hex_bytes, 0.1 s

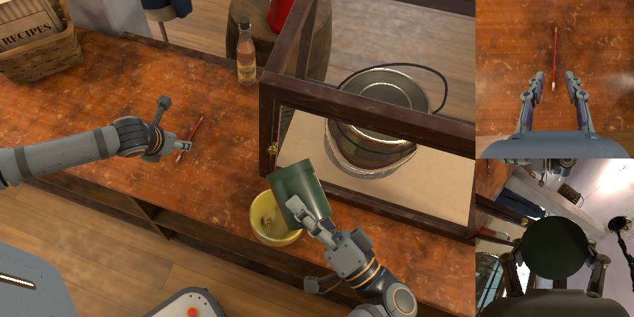R 76 632 234, -63 -22 74, -27 -84 -47, 82. L -194 816 458, 20 88 42, 93 -4 -36, 40. Camera 878, -5 89 45, 100 5 0

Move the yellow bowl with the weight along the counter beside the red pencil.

8008008008008008005017B98677DC7E778273A9F5
